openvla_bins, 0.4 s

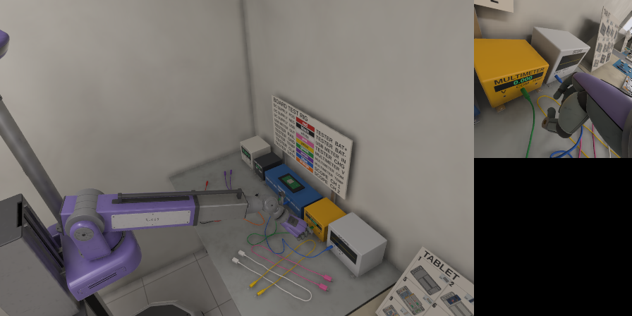R 276 322 1286, 27 63 73, 83 24 -51, 6, tips 17 30 104, 18 66 105, 6 36 87, -8 32 78, -19 33 70. Base. Camera 1098, -12 -81 -57

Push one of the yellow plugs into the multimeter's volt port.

103 149 103 115 43 70 16 128 128 128 128 128 128 128 128 128 128 128 128 128 128 128 128 128 128
